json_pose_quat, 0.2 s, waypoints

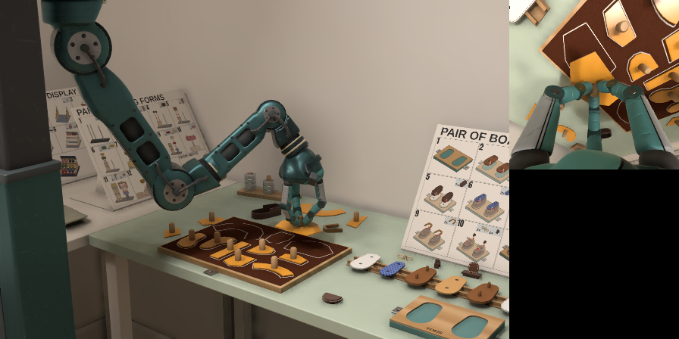R 448 -258 832, 0 1 -100, -37 93 1, 9, tips 0 -12 151, 12 7 151, -10 6 151. Base. Camera -736 -1102 1349, 74 61 -27, 63 -77 -1
{"arm": {"position": [0.448, -0.258, 0.832], "rotation": [0.002, -0.188, 0.982, 0.003], "gripper": 0.009, "thumb": [0.000, -0.012, 0.151], "index": [0.012, 0.007, 0.151], "middle": [-0.010, 0.006, 0.151]}, "base": [0.000, 0.000, 0.000]}

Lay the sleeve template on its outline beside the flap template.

{"arm": {"position": [0.436, -0.289, 0.818], "rotation": [0.002, -0.205, 0.979, 0.003], "gripper": 0.000, "thumb": [0.000, -0.004, 0.147], "index": [0.001, 0.000, 0.145], "middle": [0.000, -0.001, 0.144]}}
